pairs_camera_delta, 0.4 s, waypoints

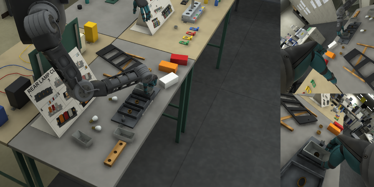R 48 -26 1849, 0 74 68, 45 -61 66, 43, tips 15 15 125, 24 73 126, 6 73 126, -10 43 56. L -3 -478 1998, 0 74 67, -57 -55 61, 96, tips 15 12 123, 21 -106 124, 4 -106 125, -13 -107 122. Base. Camera 1280, 0 -74 -67

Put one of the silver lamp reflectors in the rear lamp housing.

R: position x=+0 y=+9 z=+8 rotation rx=+0.0 ry=+0.0 rz=+0.0 grip=-14 thumb thumb_x=+1 thumb_y=+22 thumb_z=-4 index index_x=-1 index_y=-10 index_z=-2 middle middle_x=+0 middle_y=-12 middle_z=-3 ring ring_x=+0 ring_y=+0 ring_z=+0 | L: position x=+0 y=+0 z=+0 | base forward=+0 left=+0 turn_left=+0.0
